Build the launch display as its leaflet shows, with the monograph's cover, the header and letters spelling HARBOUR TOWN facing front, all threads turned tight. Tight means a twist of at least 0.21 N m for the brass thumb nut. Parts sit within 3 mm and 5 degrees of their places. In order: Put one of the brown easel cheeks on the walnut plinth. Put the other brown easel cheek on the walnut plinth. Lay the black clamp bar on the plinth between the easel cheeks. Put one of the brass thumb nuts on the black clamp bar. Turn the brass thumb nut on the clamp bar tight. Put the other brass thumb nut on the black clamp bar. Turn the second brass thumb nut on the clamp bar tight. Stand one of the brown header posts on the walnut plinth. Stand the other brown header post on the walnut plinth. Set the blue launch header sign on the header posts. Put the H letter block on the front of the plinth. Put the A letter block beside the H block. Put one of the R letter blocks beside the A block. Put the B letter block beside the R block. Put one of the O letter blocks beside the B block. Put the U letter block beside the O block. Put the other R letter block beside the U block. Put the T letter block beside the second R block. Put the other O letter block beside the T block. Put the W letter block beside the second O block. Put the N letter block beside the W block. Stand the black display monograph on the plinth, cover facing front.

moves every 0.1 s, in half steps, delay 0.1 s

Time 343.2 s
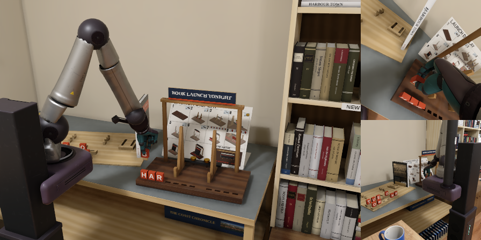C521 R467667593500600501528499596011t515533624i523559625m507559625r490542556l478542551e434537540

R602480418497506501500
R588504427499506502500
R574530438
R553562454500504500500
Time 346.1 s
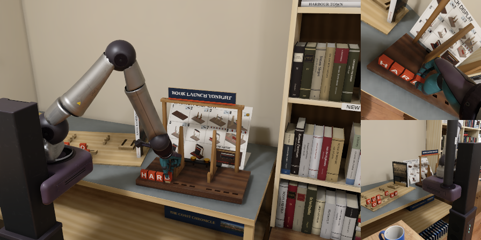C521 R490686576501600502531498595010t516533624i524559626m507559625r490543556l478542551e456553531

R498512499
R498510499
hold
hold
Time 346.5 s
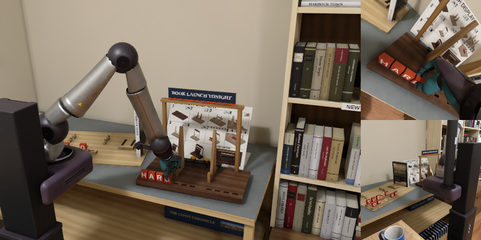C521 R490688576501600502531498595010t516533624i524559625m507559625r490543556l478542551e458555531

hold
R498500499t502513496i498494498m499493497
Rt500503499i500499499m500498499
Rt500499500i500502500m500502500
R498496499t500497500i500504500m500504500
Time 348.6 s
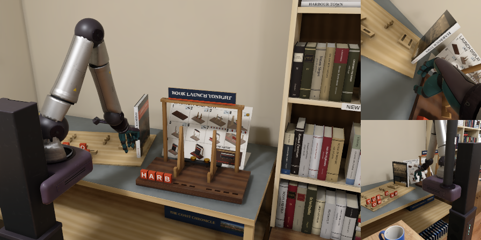C521 R441671612506600507526492596033t515523624i523571625m506571625r490540566l479540559e427538556

R374492559501496498500
R371492556501496498500
R368494548501494498500
R367494542
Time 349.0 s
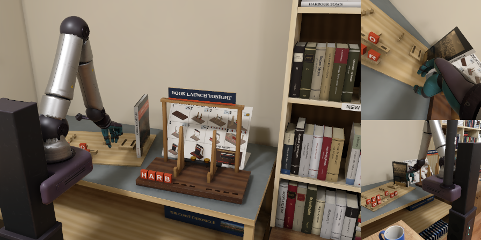C521 R420670622507599507523491597033t515523624i523571625m506571625r490540566l478539560e411537566

R365496537500496500500
R364498534500496500500
R363500532499494502500
R363500532499494502500
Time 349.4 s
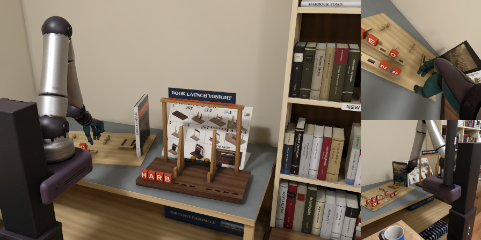C521 R397670629508599508521491597033t515523624i523571625m506571625r490540566l478539560e394537570

R364502530497494501500
R365504531496496503500
R365504531496496503500
R365506531496496505500e420524504
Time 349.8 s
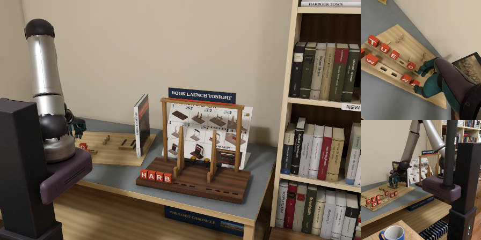C521 R374670635506600506518493598033t515523624i523571625m506571625r490540566l478539560e378539571

R365508533496494505500
R366512533495494506500
R366516533495496506500
R371520533495496506500
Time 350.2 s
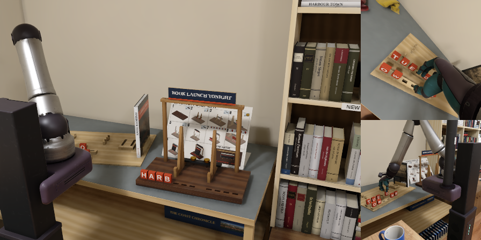C521 R351672641504600503515496599033t515523624i523571625m506571625r490540566l478539560e365543572

R384528529495496506500
R402536524
R435546515498498504500
R465548508
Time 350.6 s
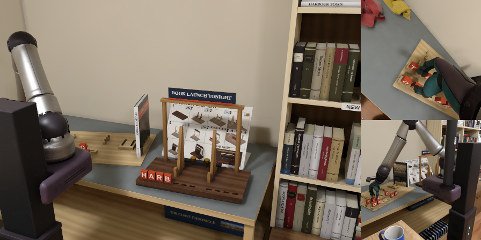C521 R332678646501600500513499599033t515523624i523571625m506571625r490540566l478539560e358550577

R487536500
hold
hold
hold
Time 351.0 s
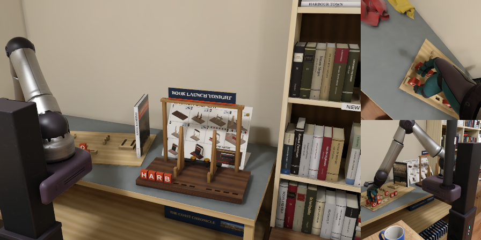C521 R329683647501600500512500599033t515523624i523571625m506571625r490540566l478539560e354556581

hold
hold
R504498497
hold
hold
R504498497
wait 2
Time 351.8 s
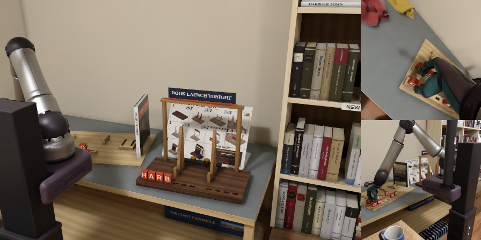C521 R329683646500600500512500599033t515523624i523571625m506571625r490540566l478539560e354556580

hold
R502512496t500505500i500495500m500495500
R502524496500502500500
R500532496i500495500m500495500
R501530498t499504500i500495500m500495500e475524506
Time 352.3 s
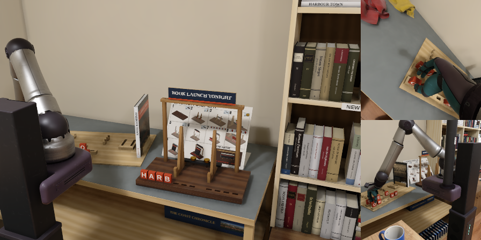C521 R329686646500600500513500599024t516527624i523567625m506566625r490540566l478539560e353557581

R501520498t499504500i500495500m500495500e479518501
Rt500504500i500495500m500495500e487510500
Rt500504500i500494500m500495500
Rt500504500i500494500m500495500
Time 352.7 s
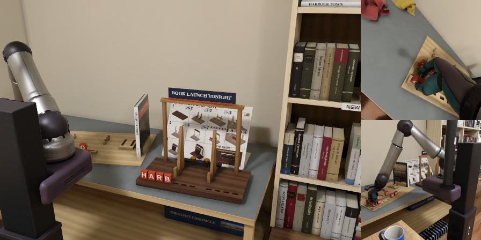C521 R329689646500600500513500599015t515531624i523561626m506561625r490540566l478539560e350560582

Rt500501500i500499500m500499500
R502496496t501509497i499497498m500497498r500500499l501501499
R502476496t502517494i499493497m500494496r500500497l501500497
R502450496t502520492i498490496m499491495
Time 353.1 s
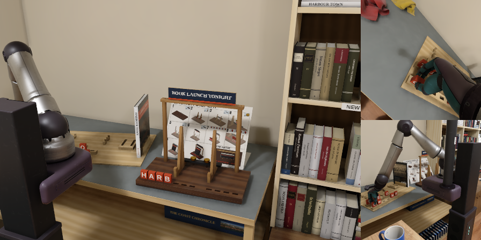C521 R329689646500600500513500599012t515532624i524560626m506560625r490540566l479539559e350560582

R507416499r500500497l501500497
R515392496t502518494i498489496m499490496r500500497l501500497
R532378498
R551376496500502500500r500500497l500500498
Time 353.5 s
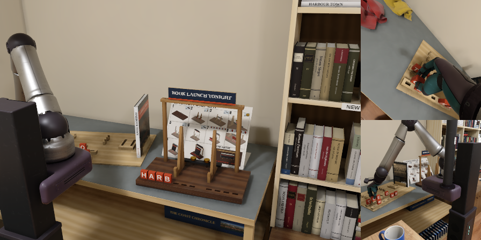C521 R331675646500600500513499599011t515533624i523559625m506559625r490540562l479539555e357552578

R575388496m500491496r500501497l500500498
R595402497
R613424496t502519493r500501498l500501498e574450447
R626444496500502500500
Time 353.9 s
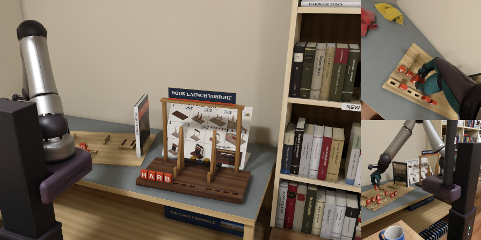C521 R343657646500600501514499599011t515533624i524559625m506559625r490540559l479539553e372540570

R634462493
R639476493r500501499l500501499
R641486492500502500500
R641492488
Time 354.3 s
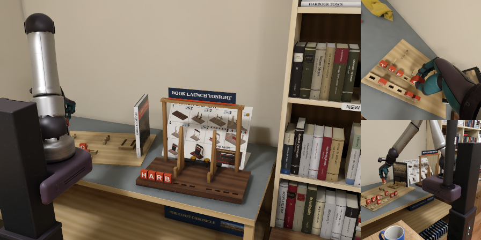C521 R365651646500600501515499599010t515533624i524559625m506559625r490541557l479541552e383534562

R639496483500504500500r499501499l500501499
R638498475500504500500
R638500466500504500500
R637502459500504500500
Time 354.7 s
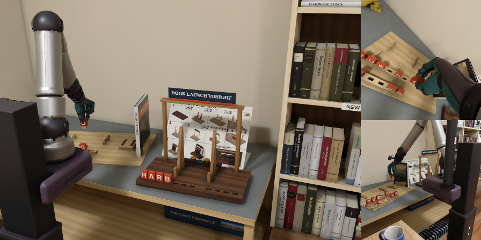C521 R389650643500600501517499599010t515533624i524559625m506559625r490542556l478542551e391532559

R634506451500506500500
R631508445e548496474
R625510438500506500500e551496473
R622512430500506500500e551498473
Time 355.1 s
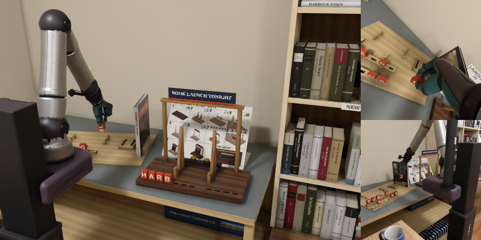C521 R411651636500600501520499598010t515533624i524559625m506559625r490542556l478542551e399530555

R619514424500506500500
R616516420500506500500
R613514417500506500500
R612512414500506500500
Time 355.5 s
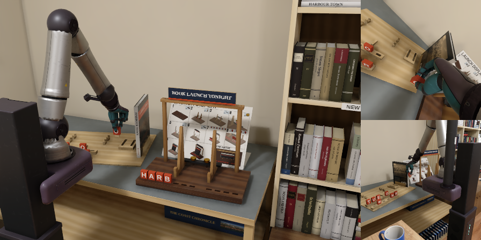C521 R432654624500600501523499597010t515533624i524559625m506559625r490542556l478542551e407530550

R611506411500506500500
R611500411498506499500
R611494411498506499500
R610488413
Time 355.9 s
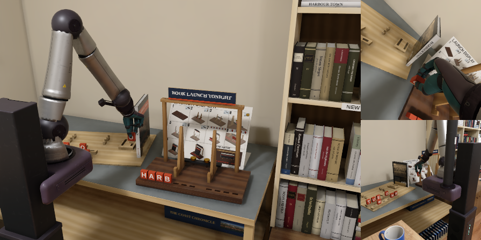C521 R450655609500600500526499596010t515533624i524559625m506559625r490542556l478542551e411530548

R609482412499506502500
R609476412
R607470412500504500500
R606468413498504499500
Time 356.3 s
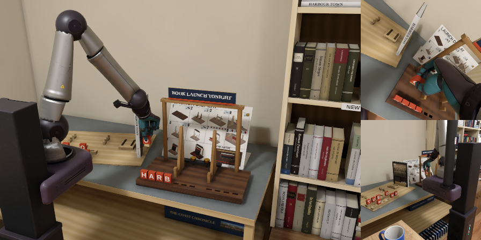C521 R469652595500600500529500596010t515533624i524559625m506559625r490542556l478542551e415531545

R604476417498504499500
R601494420500504500500
R590526428500504500500
R577558437
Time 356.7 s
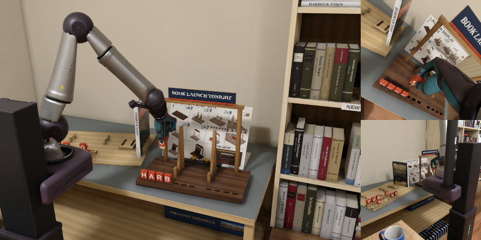C521 R487649581500600500531500595010t515533624i524559625m506559625r490542556l478542551e421532544

R559590451
R544612464500502500500
R526622477
R516618485
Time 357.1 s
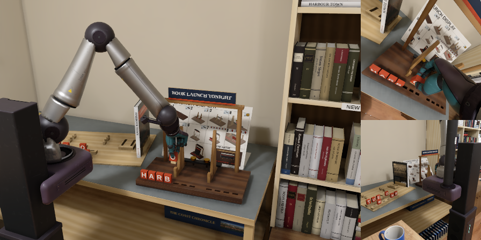C521 R497664574499600500532500595010t515533624i524559625m506559625r490542556l478542551e437540546

R504604491
R501582494
R499552497
hold
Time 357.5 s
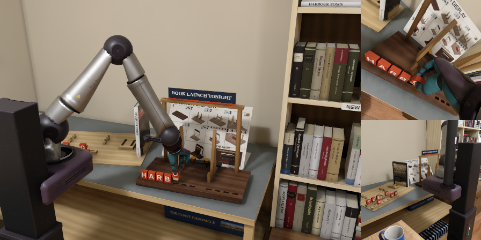C521 R499681572499600500533500595010t515533624i524559625m506559625r490542556l478542551e451551546

hold
hold
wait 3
R496498500
hold
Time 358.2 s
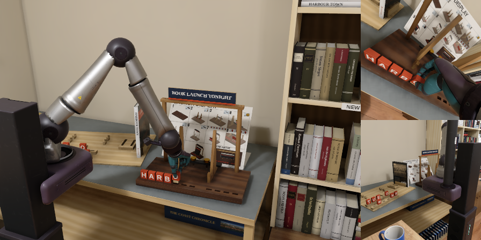C521 R499683572500600500533500595010t515533624i524559625m506559625r490542556l478542551e454553546

R496498500
hold
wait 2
R498502499503498499500
R496508498503494499500t501519494r500501499
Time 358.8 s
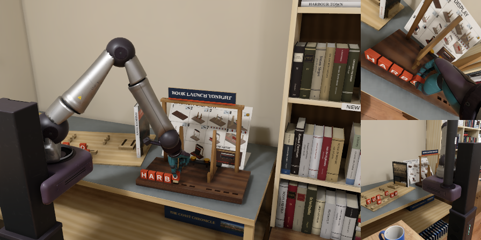C521 R498683572500600500533500595010t515533624i524559625m506559625r490542556l478542551e453553546

R496512498e510512503
R498512499e508512506
R498512499
R498514499501500498500
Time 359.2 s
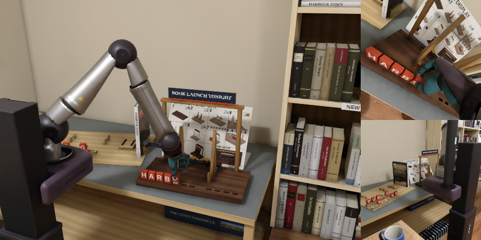C521 R498685573500600501530499595011t515533624i524559625m506559625r490543556l478542551e455554546

R498514499
R498514499
R498512499
hold
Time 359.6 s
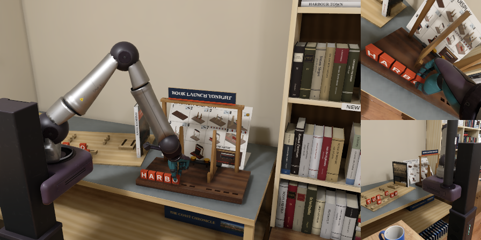C521 R498688573500600501530499595011t515533624i524559625m506559625r490543556l478542551e456556546

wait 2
R498500499t501513496i499493498m500494498
Rt500503499i500498499m500499499
Rt500498500i500502500m500501500
R498496499t500496500i500504500m500503500
R496476498t500494500i500507500m500507500r500500501l500500501
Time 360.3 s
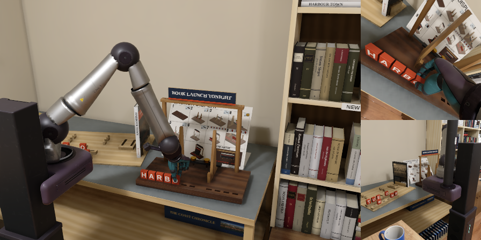C521 R498688573501600501530499595013t515532624i524560625m506560625r490543556l478542551e457557546

R493450501t500491500i500510500m500511500r500498504l500498504
R478430509497500501500t500494500i500507500m500508500r500497505l501497504
R458422522494500504500r500498506l500499504
R430424540490498506500l501500502
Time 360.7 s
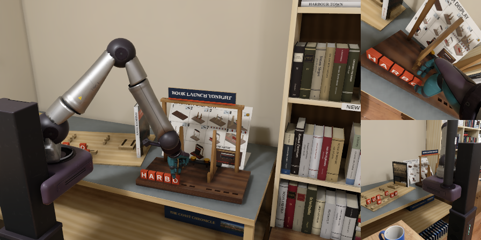C521 R497682573500600501530499595031t515524624i524569625m506570625r490541559l478540554e452552546

R408428553487498509500l501500502
R392438563484496510500r500500502l501500502
R384446566484496510500r500500502
R381454567484496510500r500500502l500500502
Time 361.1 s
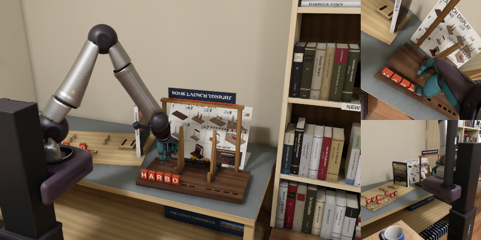C521 R484670581496600494529507595032t515523624i524570625m506571625r490540563l479539557e437541550

R381460567486498511500r500500502
R379468568487498509500l500500502
R378472570489498508500
R375478571490496506500
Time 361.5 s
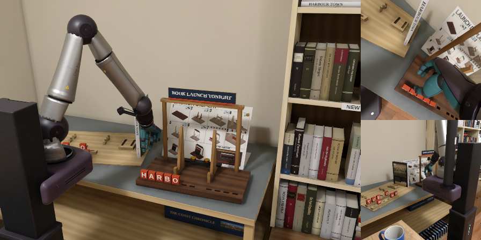C521 R463663592491598485527517595032t515523624i524570625m506571625r490540566l478539559e420534552

R378480570493496505500
R376484569e432490512
R378486570496498505500e434492513
R375490571
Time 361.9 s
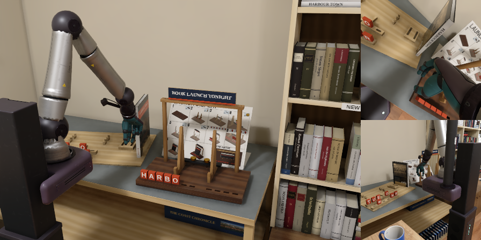C521 R443659604488597480524522594032t515523624i524570625m506571625r490540566l478540559e408531553

R375494571498498504500
R373496570498498504500
R374496568
R376498569499498502500
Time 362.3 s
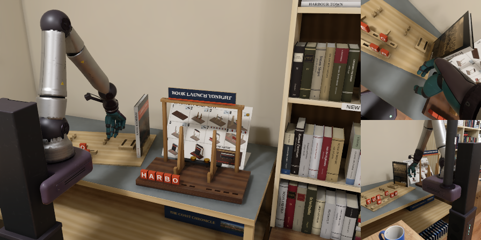C521 R421658616487597478522524594032t515523624i524570625m506571625r490540566l478540559e398531556

R376500569502496501500
R376502569
R376504569
R376506569504498500500e414528532
